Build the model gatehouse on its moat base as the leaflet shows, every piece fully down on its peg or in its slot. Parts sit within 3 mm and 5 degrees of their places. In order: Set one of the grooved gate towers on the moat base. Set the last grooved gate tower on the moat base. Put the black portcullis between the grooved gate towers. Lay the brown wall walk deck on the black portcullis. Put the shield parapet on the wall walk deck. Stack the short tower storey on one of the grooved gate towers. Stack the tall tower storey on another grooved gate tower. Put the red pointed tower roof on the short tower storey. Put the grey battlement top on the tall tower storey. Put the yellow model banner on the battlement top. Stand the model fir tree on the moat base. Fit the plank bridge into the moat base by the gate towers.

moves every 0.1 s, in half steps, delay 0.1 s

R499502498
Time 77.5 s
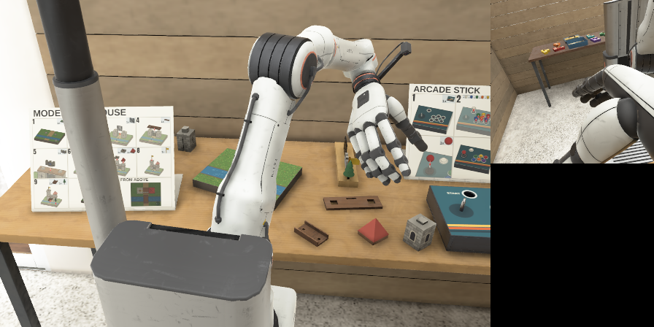C532 R589626457556568453444489418136t521485675i530648677m506649678r482650673l460647646e515563432

hold
Ri501500500m501500500r500485502l500497502
R500502500i503500500m502500500r501441491l502469509
Rm503500500r502418458l509424494
Ri502501500r503434425l510416453
Rr502473443l505453435
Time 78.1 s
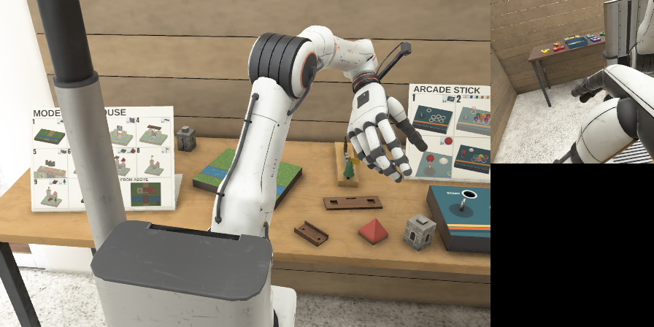C532 R589626457556568453444489418136t521485675i533648677m508649678r484570643l467583648e515563432

Rr501495474l502490452
Rr501500496l500500485
Ri501499500r501500493l501500494
R487502510502490504500t500506502i500494501m500494500r500501494
R467506528504476509500t500511501i500490500m500488500
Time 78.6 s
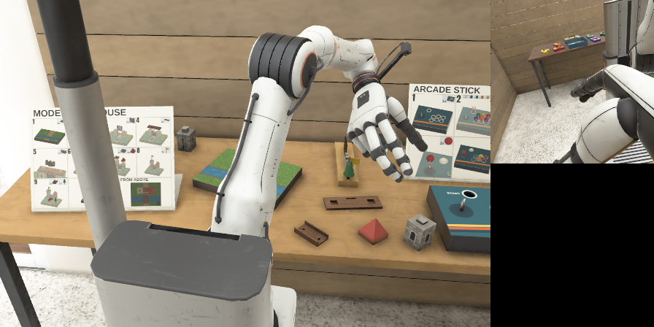C532 R589626458556568453444489418136t521484675i533644678m509649678r486557596l470555586e515563432

R453508541507468510500t500511501i500494499m500488500
R451510547506466513500t500511500i501496498m500488500
R454508543505466515500t500511500i501493499m500488500
R454508543505464515500t500511500i500489500m500488500
R456508542505464515500t500511500i500489500m500488500
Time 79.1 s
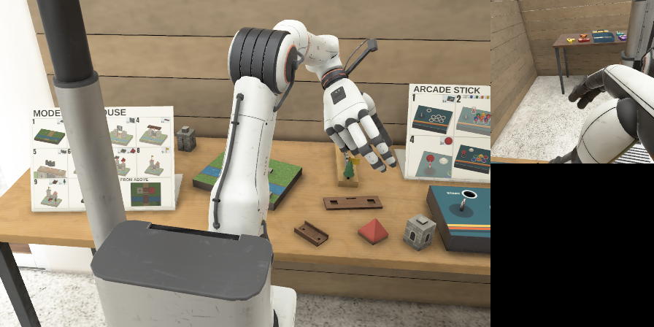C532 R577628470559576474473488404104t522504677i534630678m509628678r486557594l470555585e506559428

R455510545504466514500t500511500i500488500m500488500
R453510546502466514500t500510500i500489500m500495500
R455508545502464514500t500502500i500495500m500495500
R455508545502464514500t500502500i500497500
R455508547500464513500t500499500i500499500m501500500
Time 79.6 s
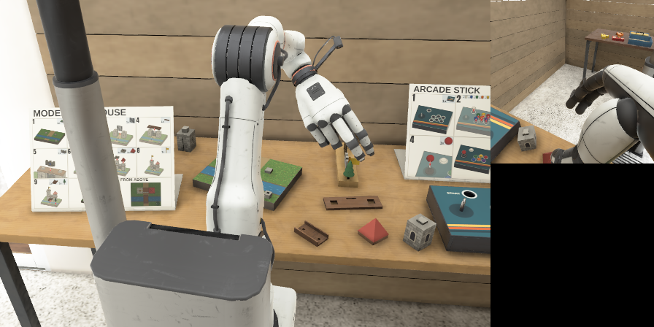C532 R564631484554584494507489401077t522516677i534615678m509615678r486557594l470555585e499557423

R454510548500464513500t500510499i500494499m500496499r500500498l500500498
R455510547500464513500t500502500i500499500m500499500r500500499l501500500
R454510548501464511500t500507500i500497500m500496500r500500499l500500499
R453512550501462506500t500498500i500502500m500501500r500500501l500500501
R453512550502462504500i500502500
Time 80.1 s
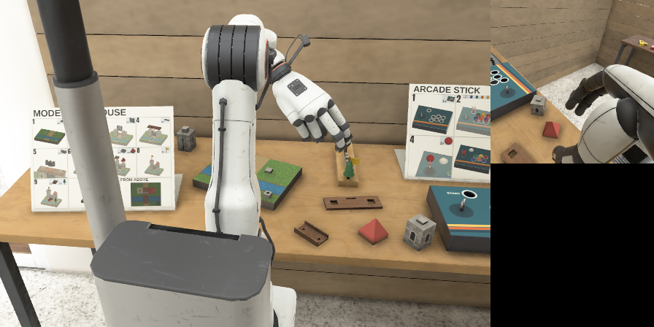C532 R551633498544589510541490409067t522523677i534611678m509611678r486557593l470556584e495556421

R452510549501462502500m500502500
R452510549501462502500
R453510550503462503500
R454512549503462503500
R453510550502462504500
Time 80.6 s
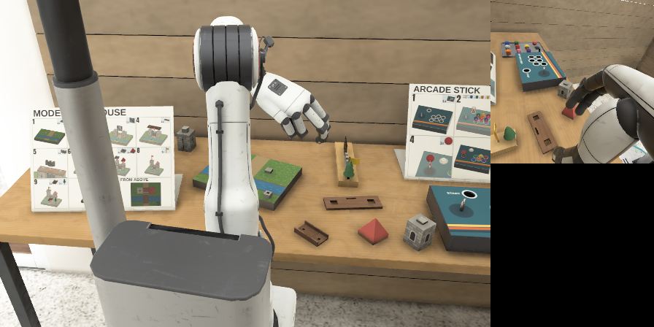C532 R537636513537590524570491429072t522520676i534613678m509613678r486557594l470555585e491555418

R453510550501462502500
R454510552501460502500
R455512551503460503500
R457510550503462503500
R454510549502462504500
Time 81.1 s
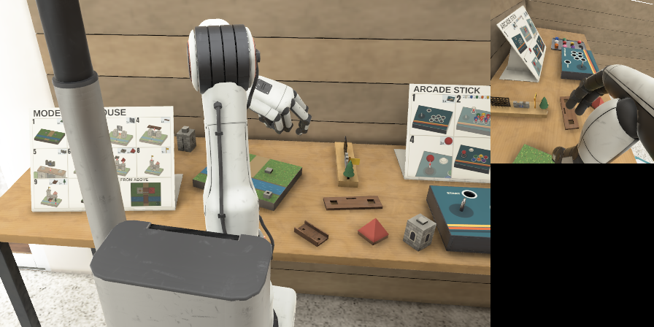C532 R522640529523590536592492461072t522520676i534613678m509613678r486557594l470555585e489555416

R454510552501462502500
R455510551501462502500
R457512550502462504500
R469508538501472502500
R488504517503486501500
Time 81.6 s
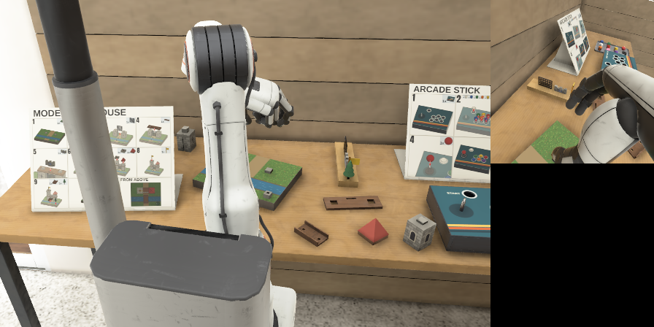C532 R510642542509591541600494493072t522520676i534613678m509613678r486557594l470555585e488555417

R499500503503496501500
hold
hold
R491504513500490500500
R470508536501474502500
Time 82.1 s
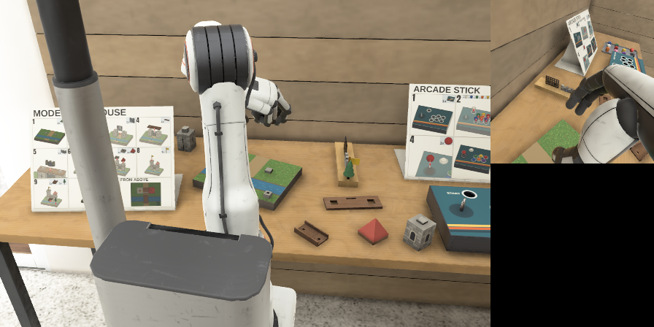C532 R509642543507590542600494495072t522520676i534613678m509613678r486557594l470555585e488555417

R457512550499466503500
R454512554498464501500
R454512554501462502500
R454512554503460503500
R456510553506462504500
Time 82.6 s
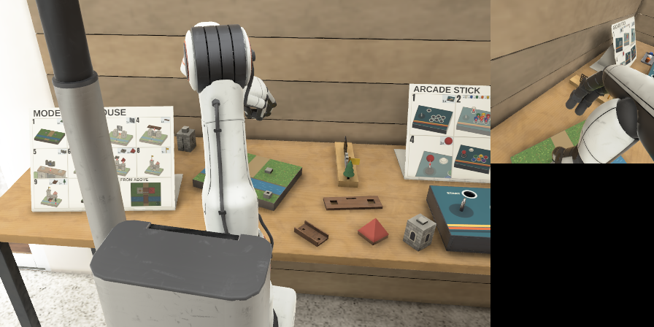C532 R497645557493591541596496527072t522520676i534613678m509613678r486557594l470555585e488556421

R456512553507462506500
R459512550510462507500
R459512550510464508500
R459512550510464508500
R460512551510464508500
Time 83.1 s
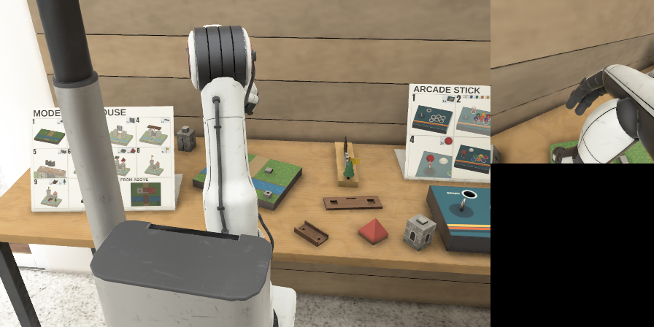C532 R482648573472587540579498561072t522520676i534613678m509613678r486557594l470555585e488558427

R465510544509468509500
R476506533508478507500
R481506526508482507500
R481508526506482508500
R484508523503484507500
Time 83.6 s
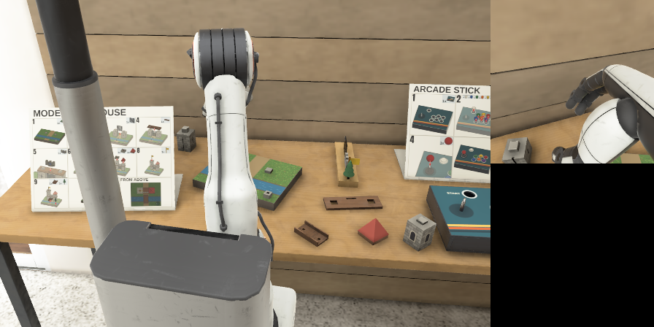C532 R473650582457582537563499578072t522520676i534613678m509613678r486557594l470555585e490561435

R488508517504486505500
R490508516504488505500
R491512515503490505500
R491512513503490505500
R489510514504488505500
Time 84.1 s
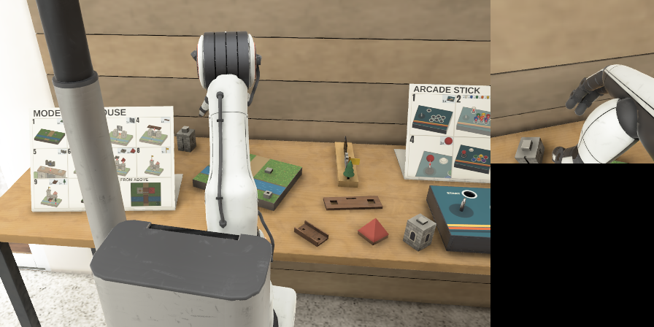C532 R470652587450580533554499584072t522520676i534613678m509613678r486557594l470555585e491564440

R489514514503488505500
R491520513503486505500
R491524513503484505500
R490526516503484507500
R490530516503484507500
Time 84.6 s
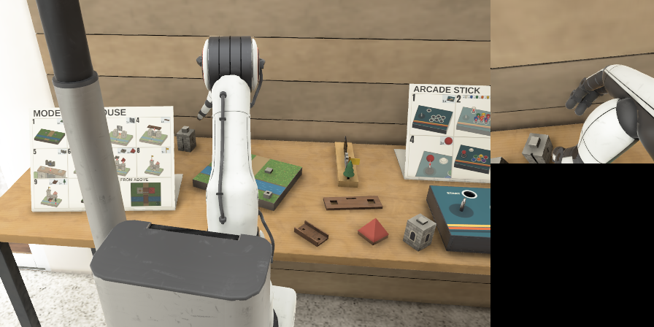C532 R467657590443577528543500590072t522520676i534613678m509613678r486557594l470555585e492567446

R493540510503484507500
R497546508503484507500
R497550508502482510500
R498544505502484508500
R501524502
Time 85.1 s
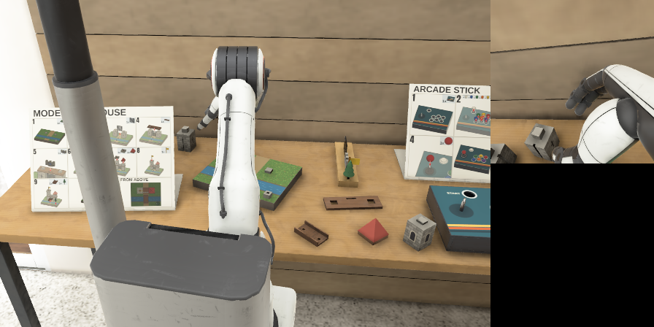C532 R465668593434573519528500596072t522520676i534613678m509613678r486557594l470555585e495575455

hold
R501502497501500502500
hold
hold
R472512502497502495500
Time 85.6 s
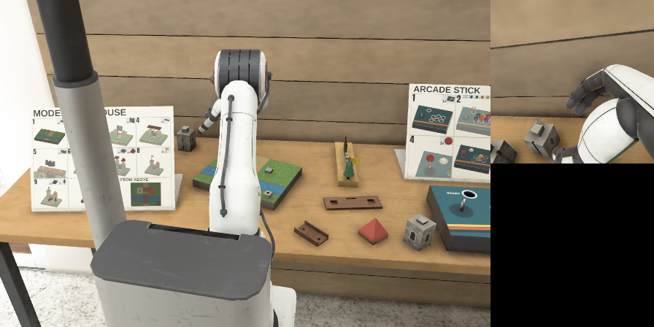C532 R465670593433572518526500596072t522520676i534613678m509613678r486557594l470555585e496577458

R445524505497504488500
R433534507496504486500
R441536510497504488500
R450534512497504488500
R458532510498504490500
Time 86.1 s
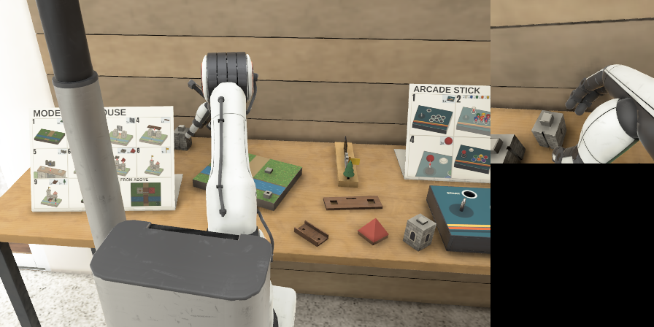C532 R450679595441579517529501596072t522520676i534613678m509613678r486557594l470555585e488580461

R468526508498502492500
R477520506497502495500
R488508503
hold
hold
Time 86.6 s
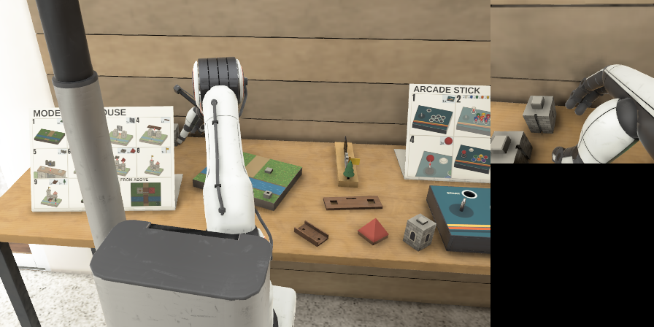C532 R445683597445582517531501595072t522520676i534613678m509613678r486557594l470555585e485583463

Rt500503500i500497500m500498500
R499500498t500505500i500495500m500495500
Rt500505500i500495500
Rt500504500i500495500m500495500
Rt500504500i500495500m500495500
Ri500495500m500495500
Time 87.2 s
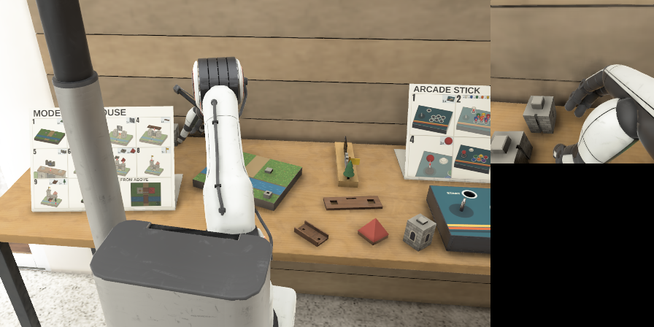C532 R445683597445582517531501595059t522526677i534606678m509606678r486557594l470555585e485583463

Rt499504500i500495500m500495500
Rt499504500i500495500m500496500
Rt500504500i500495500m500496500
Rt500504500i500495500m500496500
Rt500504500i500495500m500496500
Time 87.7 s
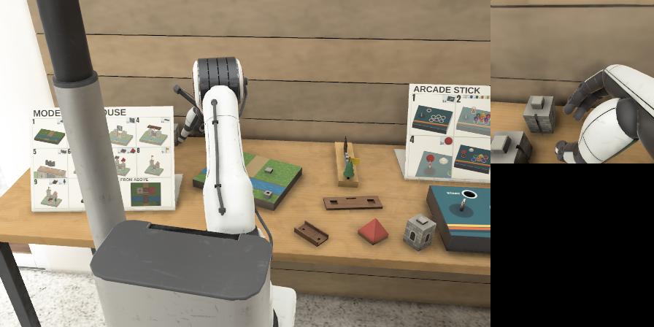C532 R445683597445582517531501595046t521532677i534598678m509599678r486557594l470555585e485583463

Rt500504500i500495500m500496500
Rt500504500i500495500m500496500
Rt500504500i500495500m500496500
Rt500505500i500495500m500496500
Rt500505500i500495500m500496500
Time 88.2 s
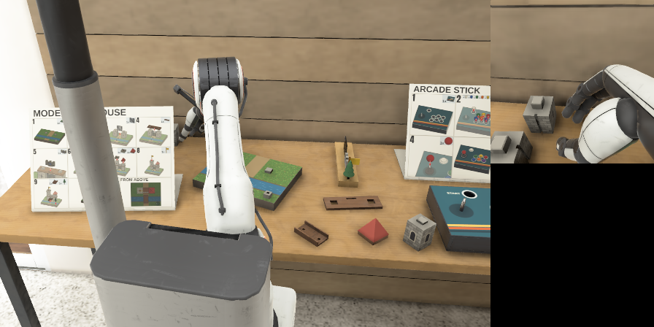C532 R445683597445582517531501595034t521537677i534590678m509593678r486557594l470555585e485583463

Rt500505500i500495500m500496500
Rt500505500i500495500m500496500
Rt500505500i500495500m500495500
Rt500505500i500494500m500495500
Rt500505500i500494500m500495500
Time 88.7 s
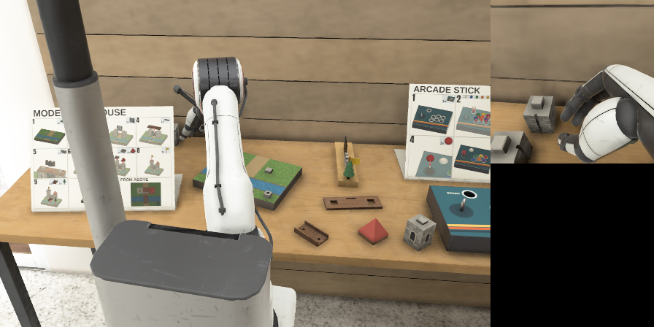C532 R445683597445582517531501595018t522545677i534582678m509586678r486557594l470555585e485583463

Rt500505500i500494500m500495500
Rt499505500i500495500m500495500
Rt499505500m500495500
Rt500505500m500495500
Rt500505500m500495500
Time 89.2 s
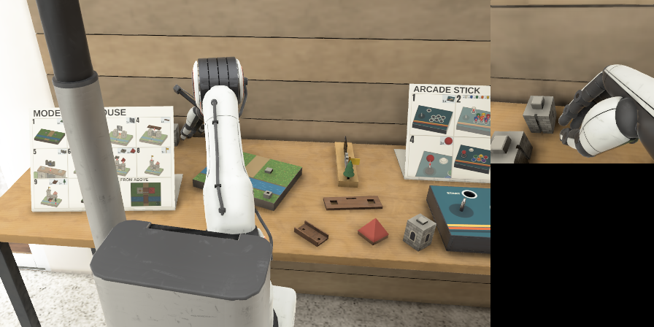C532 R445683597445582517531501595002t521553677i534574678m509578678r486557594l470555585e485583463

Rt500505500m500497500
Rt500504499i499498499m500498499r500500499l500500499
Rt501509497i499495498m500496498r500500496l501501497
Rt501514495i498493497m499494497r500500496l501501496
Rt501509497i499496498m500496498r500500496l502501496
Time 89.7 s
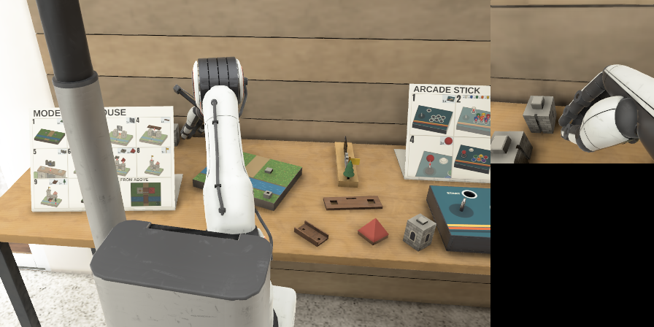C532 R445683597445582517531501595000t521559676i534572678m509573677r486557593l470556583e485583463

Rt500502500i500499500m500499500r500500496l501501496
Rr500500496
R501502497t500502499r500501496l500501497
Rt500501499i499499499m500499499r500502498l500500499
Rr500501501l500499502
